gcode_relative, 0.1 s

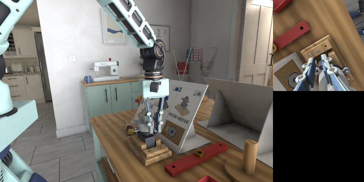R 543 4 126, 0 -1 -100, -100 5 0, 17. Base. Camera 362 -501 374, 22 95 -20, 97 -23 -4

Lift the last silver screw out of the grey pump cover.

G91 G1 X-3.6 Y2.8 Z19.9 A0.1 B0.1 C4.4 S17.5
